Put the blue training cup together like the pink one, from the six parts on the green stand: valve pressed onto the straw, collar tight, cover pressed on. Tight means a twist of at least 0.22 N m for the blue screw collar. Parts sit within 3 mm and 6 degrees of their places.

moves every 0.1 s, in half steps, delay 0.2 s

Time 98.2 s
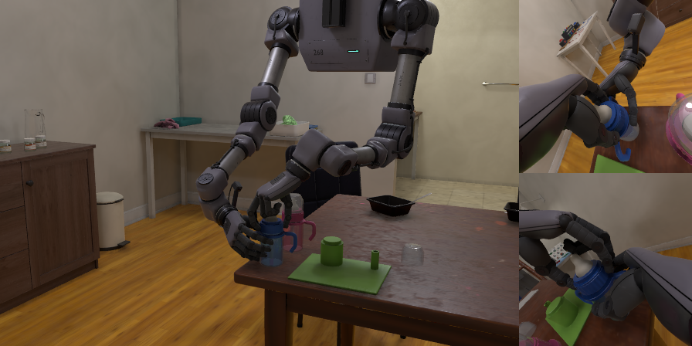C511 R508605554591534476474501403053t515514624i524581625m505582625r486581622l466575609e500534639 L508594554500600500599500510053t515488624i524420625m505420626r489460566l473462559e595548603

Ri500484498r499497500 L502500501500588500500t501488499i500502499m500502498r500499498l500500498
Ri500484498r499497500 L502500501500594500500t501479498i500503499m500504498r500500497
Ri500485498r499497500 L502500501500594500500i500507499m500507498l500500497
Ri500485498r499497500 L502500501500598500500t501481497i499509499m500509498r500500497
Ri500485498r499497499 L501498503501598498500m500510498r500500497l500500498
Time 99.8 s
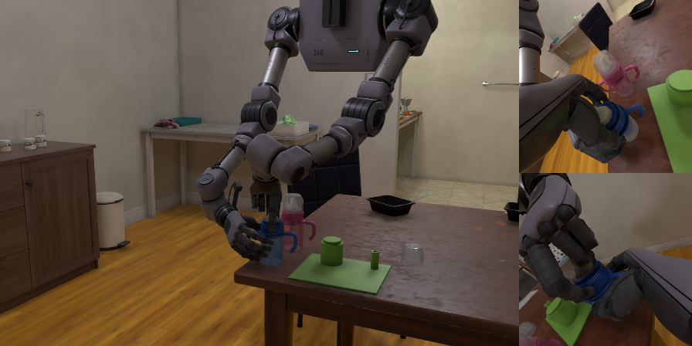C511 R508605554591534476474500403053t515513624i523580625m505581625r486580622l466575609e500534639 L509594554500600500496500400051t514488624i523421625m505422625r488458557l472460551e567529573

Ri500485498r499497500 Ll500501501
Ri500485498r499497500 L500500500500494500500i500499500m500499500
Ri500485498r499497500 L498500499500482500500t501500500i500499500m500499500
Ri500485498r499497500 L500500500500464500500t501502500i500497500m500497500
Ri500485498r498497500 L500500500500448500500t501505500i501493500m500493500r500500502l500501502
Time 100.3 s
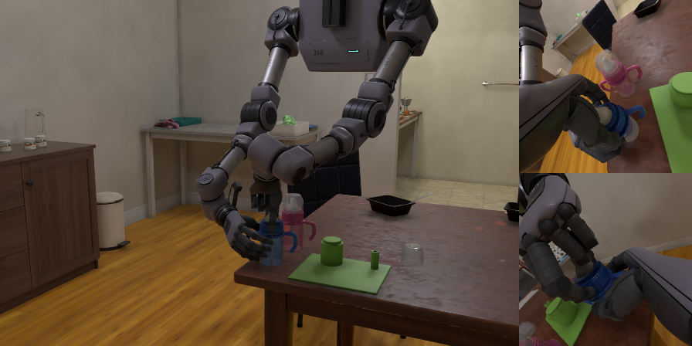C511 R508605554591534476474500403053t515513624i524580625m505582625r486580622l466575609e500534639 L509594554500600500504500400055t514490624i523420625m505420625r488459558l473461552e568530574

Ri500485498r498497500 L500502500500438500500t501505500r500501505l500501505
Ri500485498r498497500 L498500499500446500500t500502500r500501506
Ri500485498r498497500 L500500500500460500500t500497500i500503500m500503500r500501506l500500505
Ri500485498r498497500 L500500500499480502500t500493500i499507500m500507500r500500504
Ri500485498r498497500 Lt500490500i499510500m500510500
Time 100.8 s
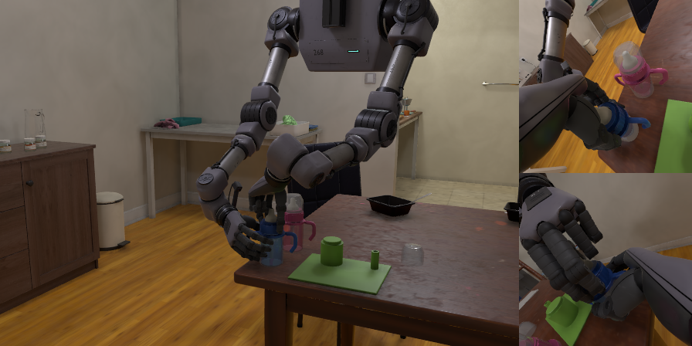C511 R508605554591534476474501403053t515513624i524580625m505582625r486580622l466575609e500534639 L509594554500600500548500412065t515494624i524414625m505414626r489460564l473462557e578537579

Ri500485498r498497499 Lt500489500i499510500m500511500
Ri500485498r498497499 L498500499500502500500t500501500i499511500m500504500
Ri500485498r498497500 Lt501494500i500502500m500503499
Ri500484498r498497500 L500500500500502500500t501485499i500504499m500505498r500500497l500500498
Ri500484498r498497500 L501500498500514500500t501477497i500506498m500507497
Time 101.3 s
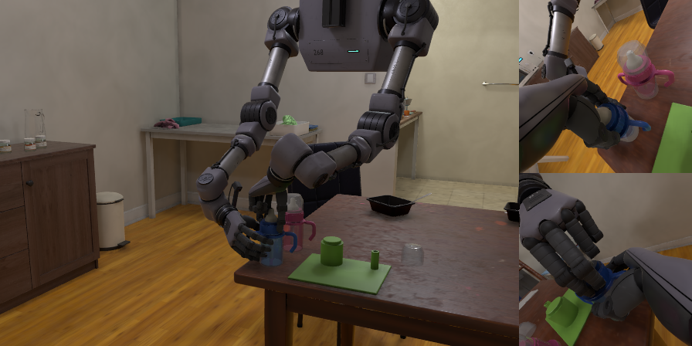C511 R508605554591534476474501403053t515514624i524581625m505582625r486581622l466575609e500534639 L509594555500600500549500413053t515491625i523423626m505422626r489460566l473462559e578538580

Ri500484498r498497500 L500500500500526500500t501480497m500508498r500500497l500500497
Ri500484498r498497500 L499500502500530500500t500480497i499510499m500511498r500500497
Ri500485498r498497500 L499500502500528500500l500500498
Ri500485498r498497500 L500500500500518500500r500500497l500500498
Ri500485498r498497500 L500500500500508500500
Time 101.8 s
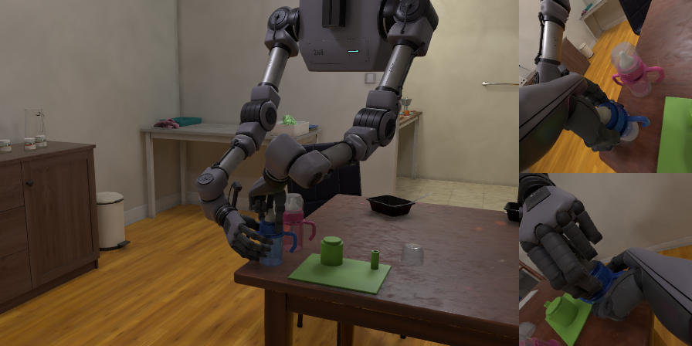C511 R508605554591534476474500403053t515513624i524580625m505582625r486580622l466575609e500534639 L509594554500600500532500405051t516488625i523422625m505422625r489460561l473462556e574535577

R502500501500498500500i500484498r498497500 Lr500499497l500499498
Ri500484498r498497500
Ri500485498r498497500 Lt499480497r500499498l500499498
Ri500485498r498497500 L500500500500498500500
Ri500484498r498497500 L500500500500480500500r500499499l500499498
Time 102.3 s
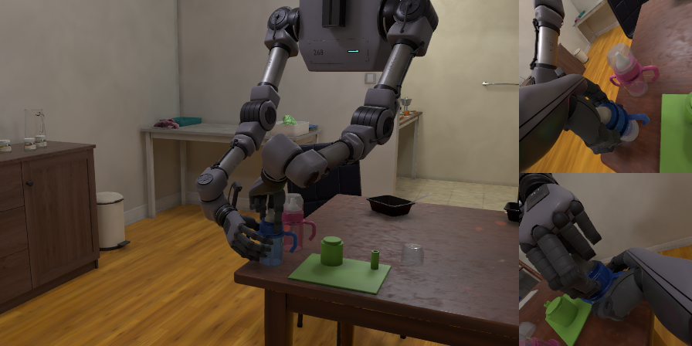C511 R508605554591534476474500403053t516513624i524581625m505582625r486580622l466575609e500534638 L509594554500600500529500404051t516488625i523422626m505422626r488459558l473461553e574534576

Ri500484498r498497500 L500500500500460500500
Ri500484498r498497500 L500500500500452500500
Ri500484498r498497500 L498500499500458500500t501485498i500507499m500508498r500499499
Ri500484498r498497499 L498500499500474500500t501495500i500502500m500503500r500500499
Ri500484498r498496499 L500500500500490500500t501500500i500499500m500499500r500501500
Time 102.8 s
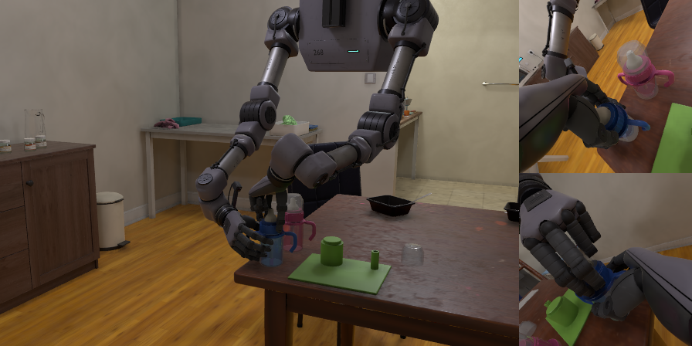C511 R508605554591534477475500403053t515514624i524581626m505582625r486581622l466575609e499534638 L509594555500600500558500419051t513488624i523422626m505421626r488458556l472460551e580539581

Ri500484498r498497500 Lt501501500r500501501
Ri500484498r498497500 Li500499500
Ri500484498r498497500 L498498499t500501500i500499500m500499500
Ri500484498r498497500 L498492499t500503500i500497500m500497500
Ri500484498r498497500 L500472500t500506500i501493500m500493500r500501503l500501503
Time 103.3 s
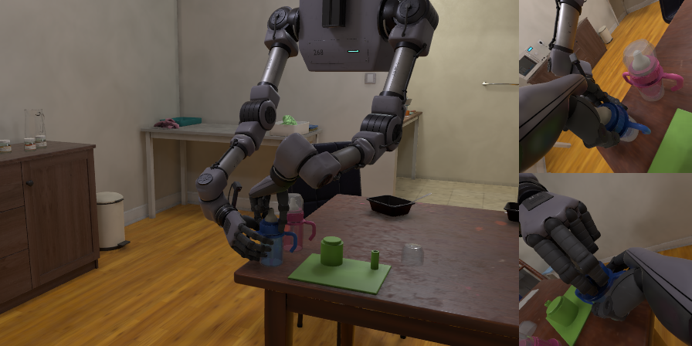C511 R508605554591534477475500403053t515514624i524581626m505582625r486581622l466575609e499534638 L509594554500600500560500420055t514490624i523420626m505420626r488458557l472460551e581539581

Ri500484498r498497500 L500454504r500501505l500502505
Ri500484498r498497500 L488458516500498500500t501502500r500501506l501502505
Ri500484498r498497500 L477474528t501499500r500500505l500501505
Ri500484498r498497500 L479490529r500500504
Ri500484498r498497500 L485496519
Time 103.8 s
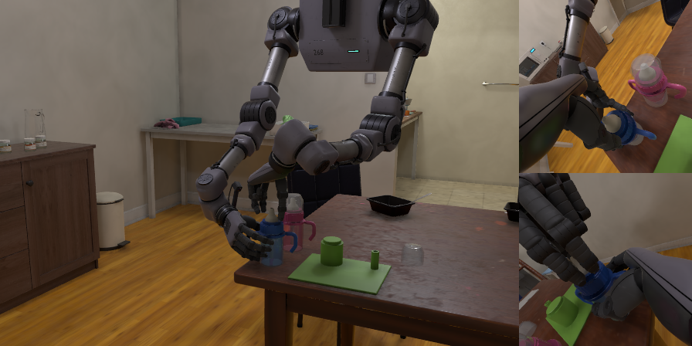C511 R508605554591534477475500403053t515514624i524581626m505582625r486581622l466575609e500534638 L506586558500600500561500420067t515495624i524414626m505413626r489460563l473463557e580540584

Ri500484498r498497500 L492500509t500499500l500500501
Ri500484498r498497500 L501500498r500500501l500500501
Ri500484498r498497500 L527500465t500498500m500500499
Ri500484498r498497499 L553500431
Ri500484498r498497499 L552500433
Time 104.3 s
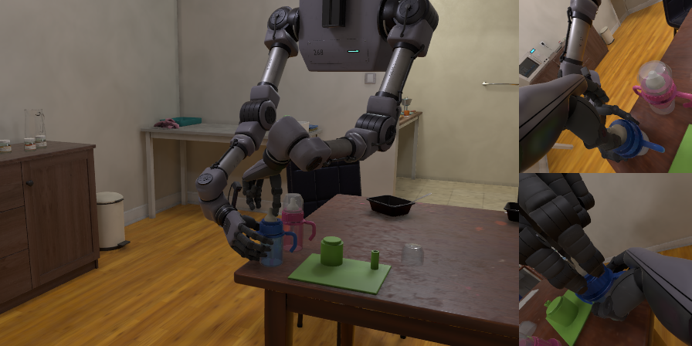C511 R508605555591534477475500403053t515514624i524581626m505582625r486581622l466575609e499534638 L506585558500600500560500420066t515494624i524413626m505413626r489460566l473462559e579540584

Ri500484498r498497500 L534500457
Ri500484498r498497500 L514500483
Ri500484498r498497500 L501500498
Ri500484498r498497500 L482504524
Ri500484498r498497500 L466508543m500502501
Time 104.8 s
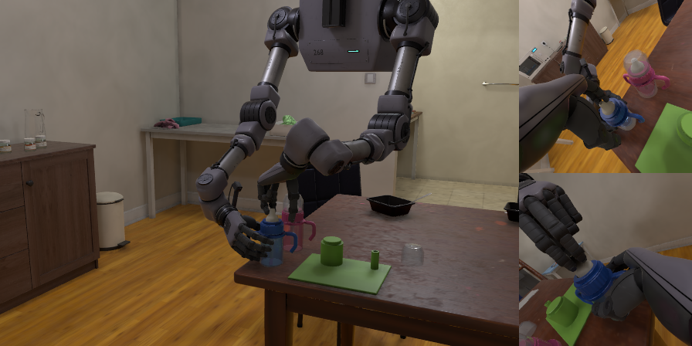C511 R508605554591534477475500403053t515514624i524581626m505582625r486581622l466575609e500534638 L514585548500600500560500420066t515493624i524413626m505412625r489460566l473462559e585539577

Ri500484498r498497500 L470522541
Ri500484498r498497500 L485536519
Ri500484498r498497500 L497540505
Ri500484498r498497500 L499534502m500499499
Ri500484498r498497500 L500520500
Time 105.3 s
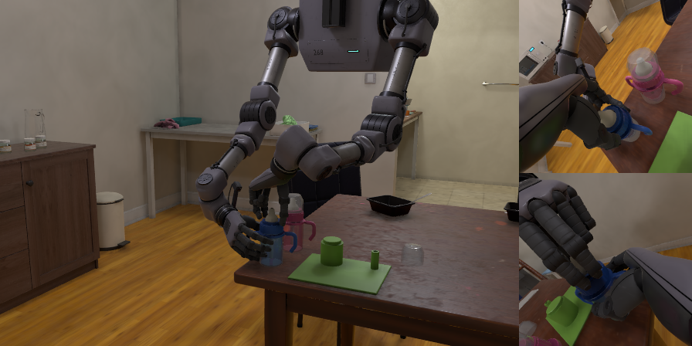C511 R508605554591534477475500403053t515514624i524581626m505582625r486581622l466575609e499534638 L509592554500600500561500420065t515493624i524413626m505414626r489460566l473462559e581540582

Ri500484498r498497500
Ri500484498r498497500
Ri500484498r498497500
Ri500484498r498497500 Lt500498500i500501500m500502500
Ri500484498r498497500 L500500500500502500500t500495500i500504500m500505500
Ri500484498r498497500 L500500500500504500500t500491500i499508500m500508500
Ri500484498r498497500 Lt500489500i499510500m500510500
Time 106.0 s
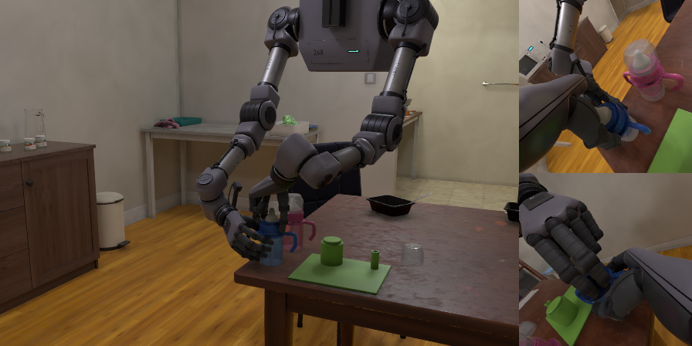C511 R508605554591534477475500403053t515514624i524581626m505582625r486581622l466575609e499534638 L509594554500600500560500420063t515492624i524414626m505414625r489460566l473462559e581540582

Ri500484498r498497500 Lt500501500i499511500m500511500
Ri500484498r498497500 Lt500499500i500500499m500501500
Rt503529494i500484498r498497500 L500500500500504500500t501491499i500501499m500501499r500500499l500500499
Ri500484498r498497499 L500500500500518500500t501481498i500503499m500503499r500500497l500500497
Ri500484498r498497499 L500500500500532500500t501479497i499508499m500507498
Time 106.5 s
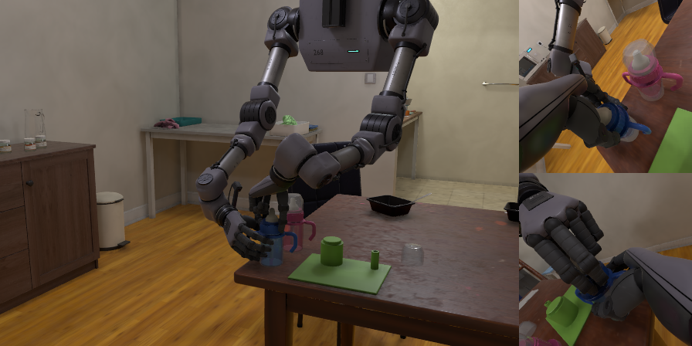C511 R508605554591534477475500403053t515514624i524581626m505582625r486581622l466575609e499534638 L509594555500600500559500419054t515490624i523422625m505421625r489460566l473462559e581539581

Ri500484498r498497500 L499500502500536500500m500508498r500500497
Ri500485498r498497500 L499498502500534500500t500480497i499510499m500510498r500500497l500500498
Ri500485498r498497500 L499498502500522500500l500500498
Ri500485498r498497500 Lr500500497l500500498
Rt502530493i500485498r498497500 L502500501l500500498
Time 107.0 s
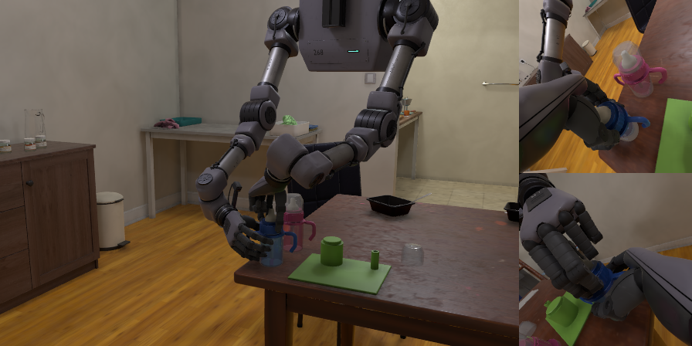C511 R508605554591534476475500403053t516513624i524580626m505581625r486580622l466575609e500534638 L509594554500600500536500407051t516487624i523421625m505421625r489460561l473462556e575535577

Ri500485498r498497500 Lr500499497l500499498
Ri500485498r498497500 L500500500500496500500
Ri500485498r498497500 L500500500500474500500
Ri500485498r498497500 L500500500500448500500r500499498l500499498
Ri500485498r498497500 L500500500500440500500
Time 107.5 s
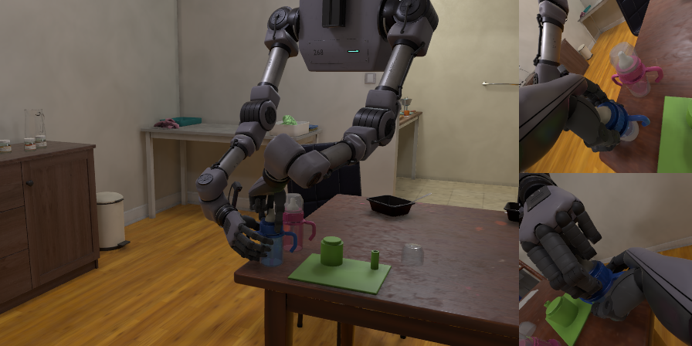C511 R508605554591534476475500403053t516513624i524580626m505581625r486580622l466575609e500534638 L509594554500600500538500407051t515487624i523422625m505421625r488459558l473461553e577536578

Ri500485498r498497500 L498500499500444500500t502485498i500507499m500508498
Ri500484498r498497500 L498500499500464500500t501495500i500502500m500503500r500500501l500500501
Ri500484498r498497500 Lt500501500i500499500m500499500r500501501l500501502
Ri500484498r498497499 Lr500501501
Ri500484498r498497499 L498500499499500502500i500499500m500499500
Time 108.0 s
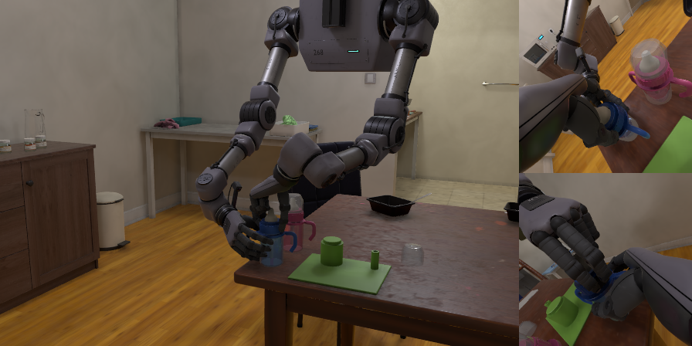C511 R508605554591534477475500403053t515514624i524581626m505582625r486581622l466575609e499533638 L509594555500600500572500431052t514488624i523421625m505420625r488458557l472461552e584542584

Ri500484498r498497500 L500498500t499500500i500499500m500499500
Ri500484498r498497500 L500490500t499502500i500497500m500497500
Ri500484498r498497500 L500470500t500506500i501494500m500494500r500500503l500500502
Ri500484498r498497500 L496454502t501506500r500501506l500501504
Ri500484498r498497500 L485460514t501503500l500501505
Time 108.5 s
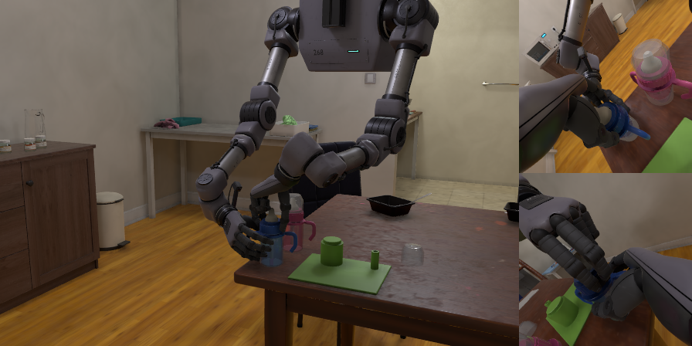C511 R508605554591534477475500403053t515514624i524581626m505582625r486581622l466575609e499534638 L509593554500600500573500431057t513490624i524418625m505417625r488459557l473462553e585542585

Ri501484498r498497500 L475476525t501500500r500501505
Ri501484498r498497500 L475488525i500499500r500500503l500500502
Ri501484498r498497500 L480494519t501499500l500500501
Ri501484498r498497500 Lr500500501l500500501
Ri501484498r498497500 L501500498r500500501
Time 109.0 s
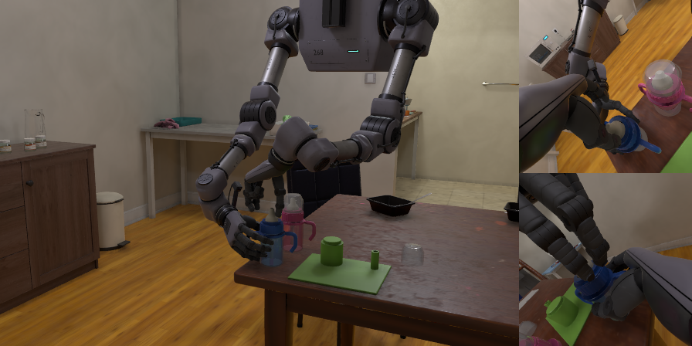C511 R508605554591534477475500403053t515514624i524581626m505582625r486581622l466575609e500534638 L504585559500600500573500431066t515494624i524414625m505413625r489460565l473463559e581542588

Ri501484498r498497500 L534502469
Ri501484498r498497500 L563502441t500499500
Ri501484498r498497500 L563500441
Ri501484498r498497500 L540500463
Ri501484498r498497500 L516500484
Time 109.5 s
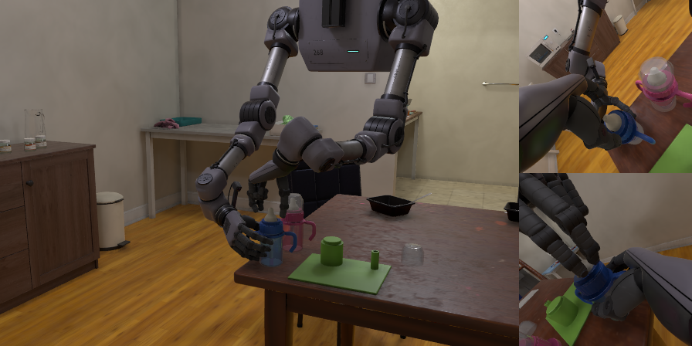C511 R508605554591534477475500403053t515514624i524581626m505582625r486581622l466575609e500534638 L512585551500600500573500431065t515494624i524413625m505413625r489460566l473463559e588542582

Ri501484498r498497499 L501500498
Ri501484498r498497499 L479502520
Ri501484498r498497500 L460508537
Ri501484498r498497500 L465522533
Ri501484498r498497500 L481536517
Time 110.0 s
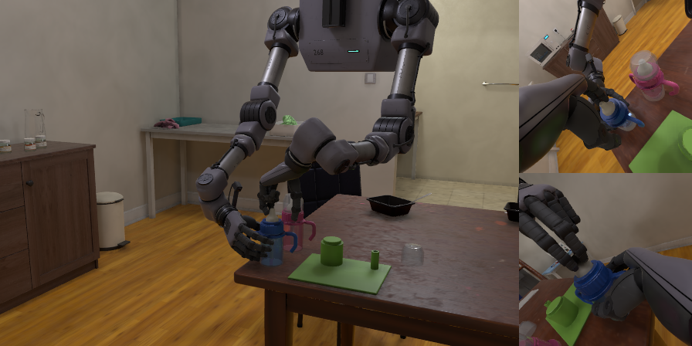C511 R508605554591534477475500403053t515514624i524581626m505582625r486581621l466575609e499534638 L512585551499600500573500431066t515494624i524413625m505413625r489460566l473463559e586542583

Ri501484498r498497500 L495540504
Ri501484498r498497500 L499534502
Ri501484498r498497500 L500518500
Ri501484498r498497500
Ri501484498r498497500 L500500500
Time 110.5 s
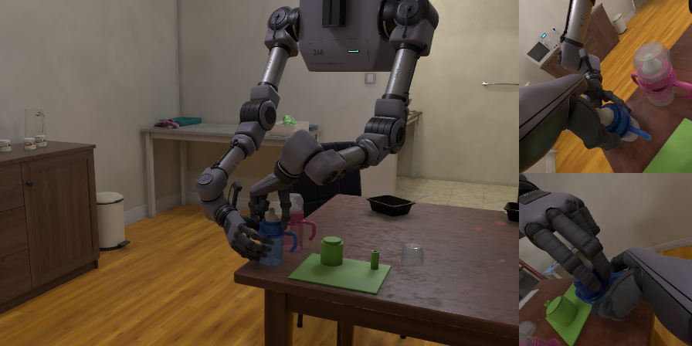C511 R508605554591534477475500403053t515514624i524581626m505582625r486581622l466575609e499534638 L508594554500600500573500431066t515494624i524413625m505413625r489460566l473463559e584542585

Ri501484498r498497500
Ri501484498r498497500
Ri501484498r498497500
Ri501484498r498497500 Lt500496500i500504500m500504500
Ri501484498r498497500 L500500500500502500500t500493500i499508500m500507500
Ri501484498r498497500 L500500500500504500500t500490500i499510500m500510500
Ri501484498r498497500 Lt500489500i499511500m500510500
Ri501484498r498497500 L500500500t500502500i499510500m500511500
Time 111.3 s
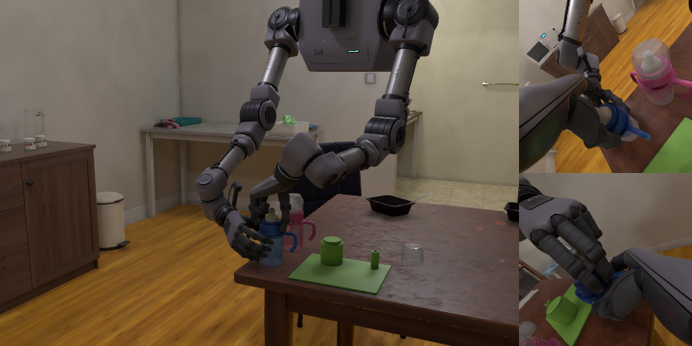C511 R508605554591534477475500403053t515514624i524581626m505582625r486581622l466575609e499534638 L509594554500600500572500430056t515490624i524419625m505418625r489460566l473463559e584542584

Ri501484498r498497500 Lt500494500i500502500m500502499
Rt503529494i501484498r498497500 L501500498500508500500t501484498i500504499m500504498r500500497l500500498
Ri501484498r498497500 L501502498500524500500t501474496i500505498m500505497
Ri501484498r498497500 L500500500500536500500t501478497i499508499m500508498r500500497l500500497
Ri501484498r498497500 L499500502500538500500t499478497i499512499m500511498r500500497
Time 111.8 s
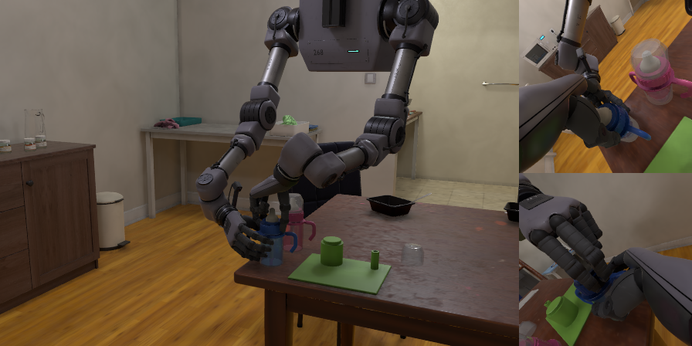C511 R508605554591534476475500403053t516514624i524581626m505582625r486581622l466575609e500534638 L509594554499600500568500427051t516488624i523422625m505421625r489460564l473463558e583541583

Rt501530493i501485498r498497500 L501500503501530498500t497479497l500500498
Rt501531493i501486498r498497500 Lt495479497r500500497l500500498
Ri501486498r498497500 L501500503500506500500
Ri501486498r498498500 Lt494478496m500509498r500499497l500499498
Ri501486498r498498500
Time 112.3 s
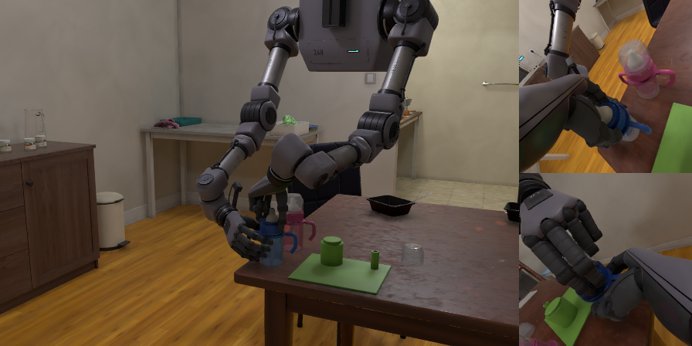C511 R508605554591534475474500404053t517513624i523580625m505580625r486579622l466575609e500534639 L509594554500600500551500414050t519488625i523422626m505423625r489460560l473463555e579538580

Rt500531493i501486498r498498500 L502500501500510500500t493476496r500499498l500499498
Ri501486498m500492499r498498500 L502500501500522500500
Ri501486498r498498500 L502500501500528500500t492476496r500499498l500499498
Ri501486498r498498500 L500500500500526500500
Ri501486499r498498500 L500500500501520498500
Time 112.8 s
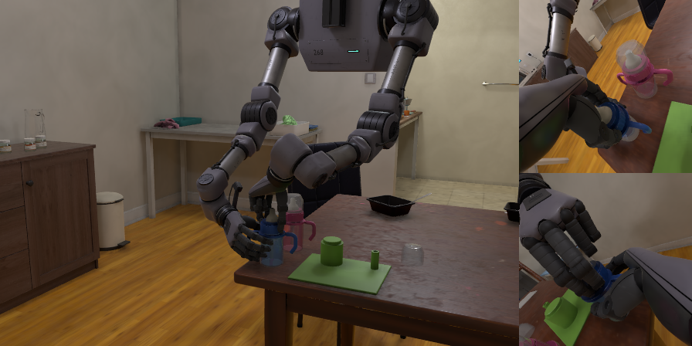C511 R508605554591534475473500404053t516513625i523580625m505580624r486579622l466575609e500534639 L509594554499600500544500410050t518488625i523422626m505423625r488459557l473461552e577537578

Ri501486499r498498500
Ri501486499r498498500
Rt499531493i501486498r498498500 Lt492477495i500511498r500499500l500499499
Ri501486498r498498500
Ri501486498r498498500 L501500503500500500500t496488499i500506499m500505499
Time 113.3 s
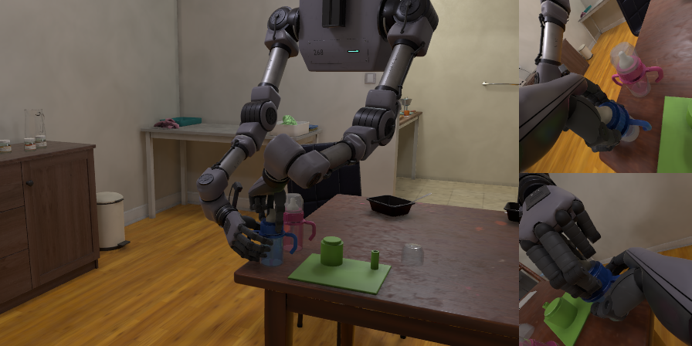C511 R508605554590534475473500404053t516513625i523580625m505580624r486579622l466575609e500534639 L509594554500600500535500406050t518488625i523422626m505423625r488458556l472460551e575535577

Ri501486498r498498500 L501500503500496500500t501500500i500500501m500501500r500501500l500501501
Ri501486498r498498500 L502500501500494500500t501500500i500499500m500499500
Ri501486498r498497500 Lt501500500i500499500
Ri501486498r498497499 L500500500t499500500i500499500m500499500
Ri501486498r498497499 Li500498500m500499500
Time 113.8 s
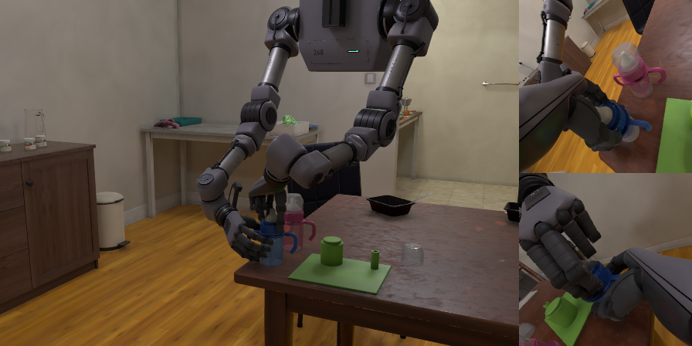C511 R508605554591534476474500403053t515513624i524580625m505581625r486580622l466575609e500534638 L509594554500600500539500408054t519490625i523421626m505421626r488458556l472461551e576536578

Ri501485498r498497499 Lt499504500i500495500m500495500r500500501
Ri501485498m500491498r498497500 Lt498508500i501491500m500489500r500501505l500501504
Ri501485498r498498500 Lt498508500i501491500m500489500r500501506
Ri501485498r498498500 L500498500t498504500m500494500r500501505l500501505
Ri501485498r498497500 L504478500499502502500t499500500r500501505l500501504
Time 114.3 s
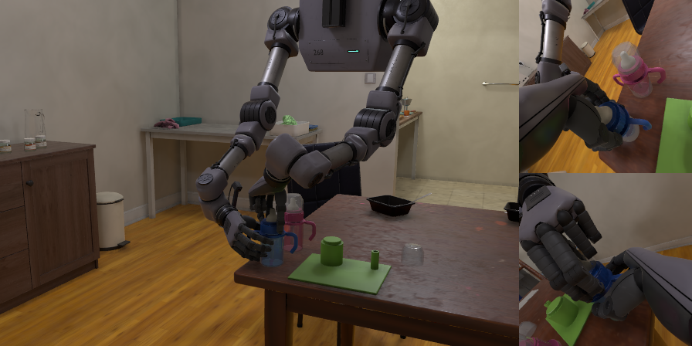C511 R508605554591534477475501403053t515513624i524580625m505581625r486580622l466575609e500534638 L509594554500600500539500408072t516498625i524411626m505410626r489459561l473462555e576536578

Ri501485498r498497500 L511456501499506506500t499499500r500501504l500501504
Ri501485498r498497500 L538448501499510511500
Ri501485498r498497500 L571456501498514512500r500500502l500500501
Ri501486498r497497500 L598482502498514512500
Rt502530493i501486498r497497500 L606506503498514512500
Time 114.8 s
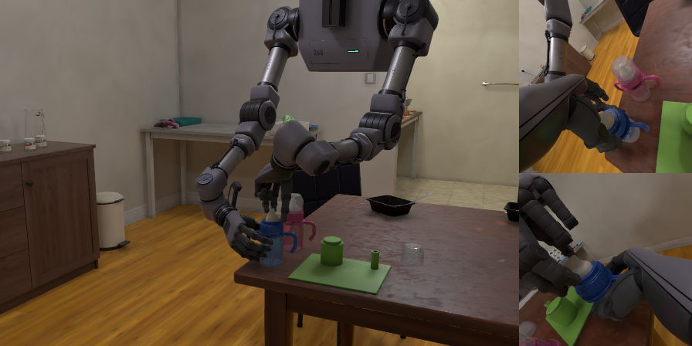C511 R508605554591534477475501403053t515513624i524580625m505581625r486580622l466575609e500534638 L516584555493600499532501405072t515497625i524410626m505410626r489460565l473463559e584540581

Ri501485498r497497500 L606522503499512511500
Ri501485498r497497500 L608526504499512511500
Ri501485498r497497499 L609528502499512511500
Ri501485498r497497499 L606528503499512511500
Ri501485498r497497500 L605528502499510511500
